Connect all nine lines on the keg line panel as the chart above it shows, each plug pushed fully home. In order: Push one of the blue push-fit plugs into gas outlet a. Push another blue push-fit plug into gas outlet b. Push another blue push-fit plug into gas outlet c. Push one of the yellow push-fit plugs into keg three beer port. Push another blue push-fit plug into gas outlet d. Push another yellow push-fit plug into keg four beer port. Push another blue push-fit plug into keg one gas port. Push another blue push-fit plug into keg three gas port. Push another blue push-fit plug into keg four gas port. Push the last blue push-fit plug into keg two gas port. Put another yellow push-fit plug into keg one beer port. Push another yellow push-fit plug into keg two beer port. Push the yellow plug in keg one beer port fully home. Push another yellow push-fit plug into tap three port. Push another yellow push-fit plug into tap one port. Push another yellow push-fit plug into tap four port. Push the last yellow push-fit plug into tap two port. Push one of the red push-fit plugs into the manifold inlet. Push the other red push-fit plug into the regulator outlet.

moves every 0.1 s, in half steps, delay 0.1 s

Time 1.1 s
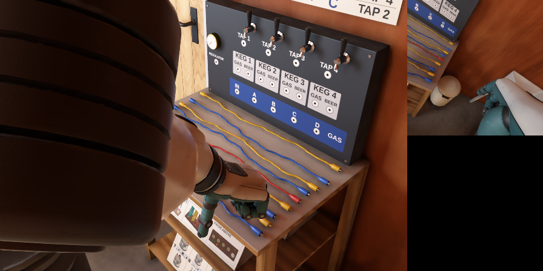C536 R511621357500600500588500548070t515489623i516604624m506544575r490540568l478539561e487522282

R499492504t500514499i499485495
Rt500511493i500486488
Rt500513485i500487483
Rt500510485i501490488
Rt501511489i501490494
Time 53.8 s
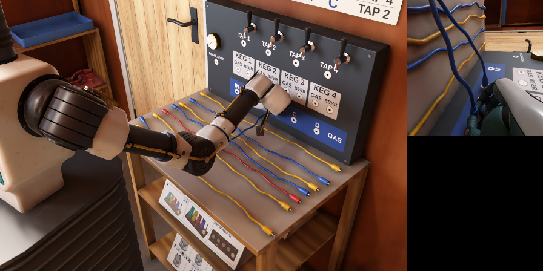C536 R555678528553567553429500571002t521534607i518557609m507545563r490543556l478542551e489649435

hold
hold
hold
R498496499t501520487i505479486
R498496501t500508496i501492496
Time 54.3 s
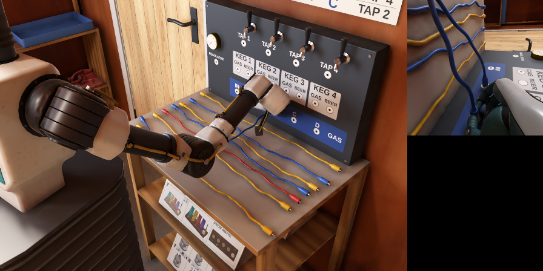C536 R555678528553567552430500571002t520534607i518558609m507545563r490543556l478542551e488649435

R500494500t500499500i500501500
R498490499t500497500i500503500
R489474491t500495500i499505500
R477458480t498490499i499511498m500499505r500500503l501498502
R471448461498508501500t498494499i499509498m500498507r500499504l500499503
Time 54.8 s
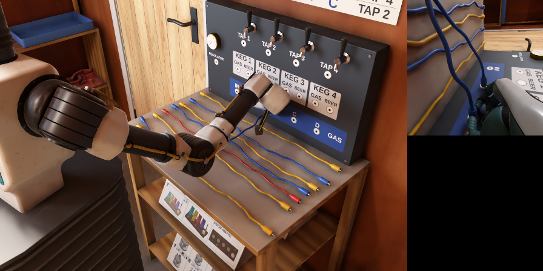C536 R555676527553567552430500571007t520531607i518560609m507545563r490543556l478542551e488650434

R476448447499520502500t498498499i500505499m500498508r500498507l500498506
R491466434497534503500i500499500m500500506r500499504l500499503
R506486429495542506500t499501500i500499500m500501504r500500503l501498503
R514498427496548507500i500499500r500500502l501499503
R516498428496548507500
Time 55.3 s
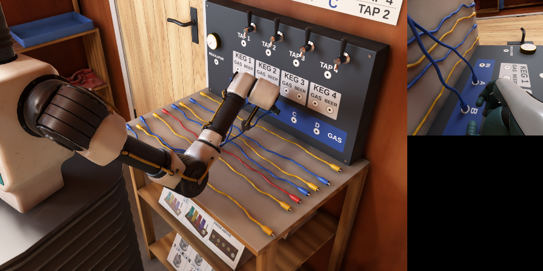C536 R553667511562570537449500586014t518526606i517568608m507543573r490541563l479539557e483660423

R515498426496550507500m500500501r500500502
R515498425498550507500r500500502
R512502423498550507500
R513506425498548507500r500499501
R515508425498550509500
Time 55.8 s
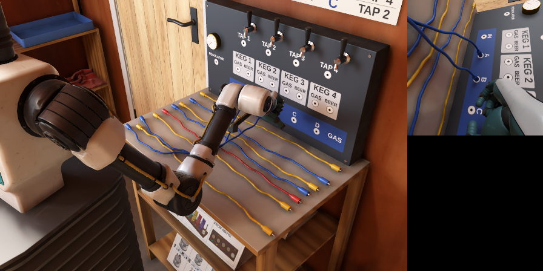C536 R557668492566574508488500599014t518526606i517567608m507544574r490541566l479539559e479665415

R513508425500548508500
R512510423500548508500
R512512421500550508500
R512516421502550508500
R510516422502550506500
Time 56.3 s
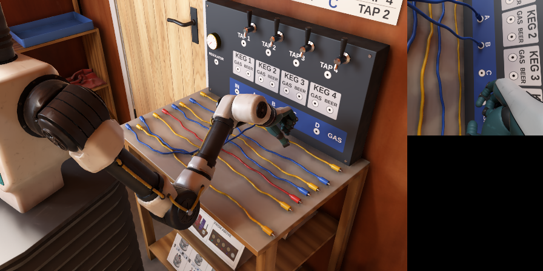C536 R561672472558580482529500596014t518526606i517567608m507544574r490540566l479539559e478668406

R510516422502548506500
R510518422504548507500
R510518424504548507500
R509518426504546505500
R507512441503536503500
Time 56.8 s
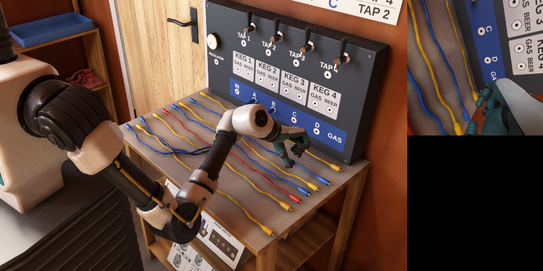C536 R563677454544583466562500578014t518526606i517567608m507544574r490540566l479539559e480668398

R505508455503528503500
R501502477
R499500490500506500500
hold
R496496501
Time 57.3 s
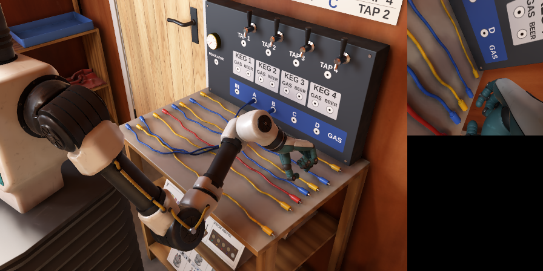C536 R565680444534585460577500564014t518526606i517567608m507544574r490540566l479539559e481667393

hold
R495498497503500495500
R489504493506500486500
R481510487510500476500
R477514486512500469500
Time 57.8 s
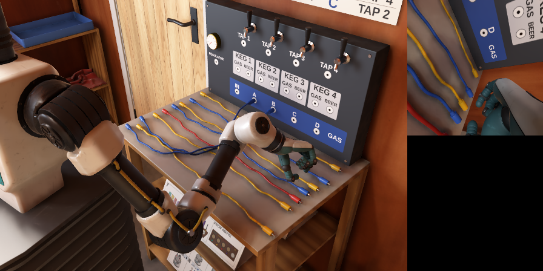C536 R564680444537584461577496564014t518526606i517567608m507544574r490540566l479539559e479668391

R476514484513500467500
R476514484515500466500
R479518487513500473500
R485526492507500483500
R488528493503500491500
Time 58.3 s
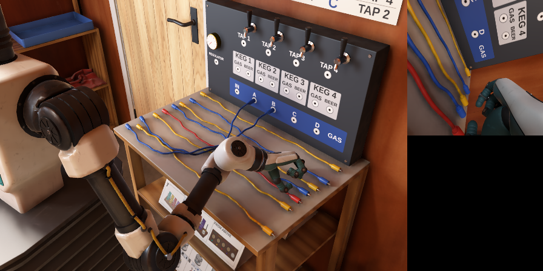C536 R560684440558576470573470562014t518526606i517567608m507544574r490540566l479539559e467671378

R484522490
R481508487
R484490488
R498478501
R518474518
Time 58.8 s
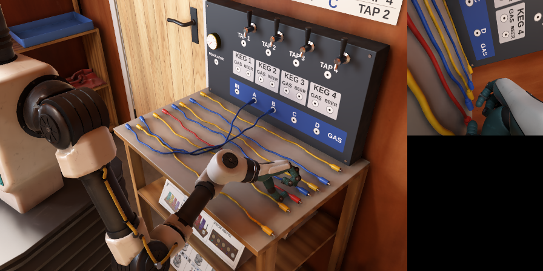C536 R557688438561574471571466561014t518526606i517567608m507544574r490540566l479539559e463672374

R538478535502500499500
R547486544
R541500540
R527512527
R507522508
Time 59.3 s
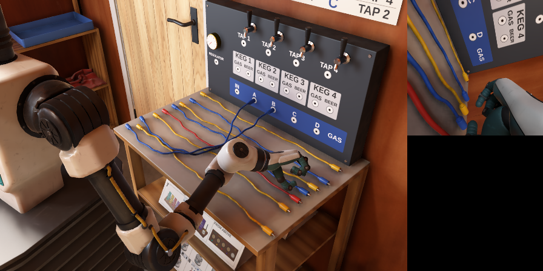C536 R565685445561574472571465561014t518526606i517567608m507544574r490540566l479539559e468672384

R492518494498500501500
R483514486492502502500
R481508487484502503500
R484506490478504504500
R491504490477506507500
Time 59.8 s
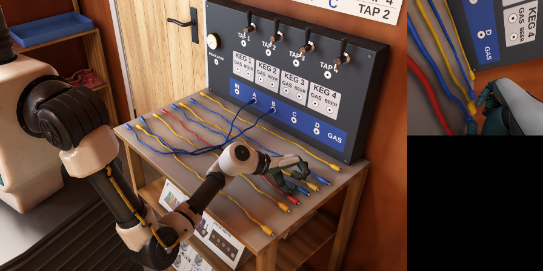C536 R564690444559573467572469562014t517526606i517567608m507544574r490540566l479539559e467673386

R497506490478508509500
R501506489478508509500
R501506489477506507500
R501506489477506507500t499500500
R501506489477506507500
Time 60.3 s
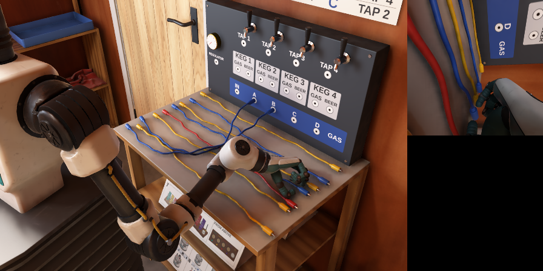C536 R564692441552568449577488562014t517526606i517567608m507544574r490540566l479539559e467673394

R503506489477508507500
R502504491483506505500
Rt501500501
R498498499498500501500
hold
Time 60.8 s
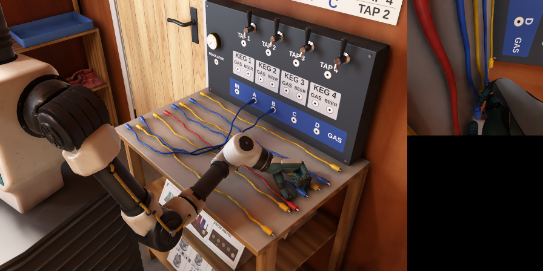C536 R564693439547563437580500560014t516526606i517567608m507544574r490540566l479539559e469673398

hold
hold
R499498498t502500500
Rt501505500i500495500
R501496496
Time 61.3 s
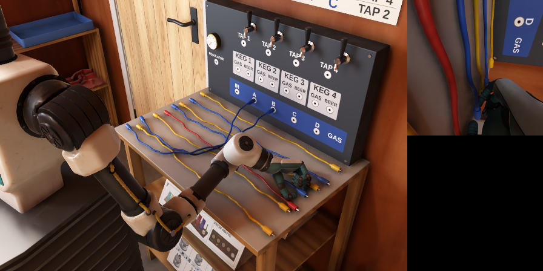C536 R564693439546563437580500560014t516527606i517567608m507544574r490540566l479539559e469673398

Ri501495500
R499494498i501495500
Ri501495500
Rt500501500i500495500
Rt500503500i500495500
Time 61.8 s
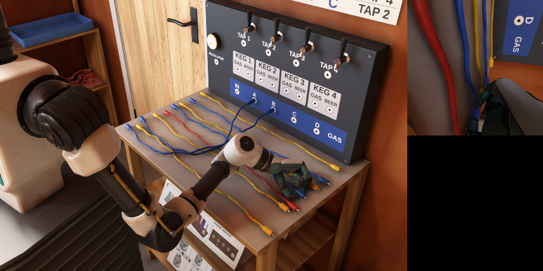C536 R564693438547563438580500560005t517532607i518560608m507544574r490540566l479539559e469673397

Rt500501499i500498499
Rt501504497i501496497m500500498r500500498l500501499
Rt501508495i501493495m500500497r500500497l501500497
Rm500500497
Rt501509496i502491496m500500497r500500497l501500497
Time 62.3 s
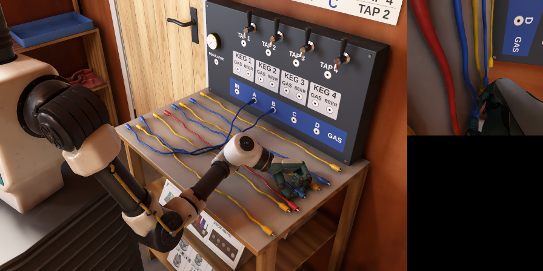C536 R564693438547563438580500560003t518533606i518558608m507544572r490540564l479539557e469673397

Rm500500497r500500497
R498494499t501511494i502489494m500500497l500500498
R498478499t501516491i502485491m500500497r500500497l500500498
R498458501500498500500t501517490i503484490m500500497l500500498
R500442508500488500500i503483490m500500497r500500497l500501498
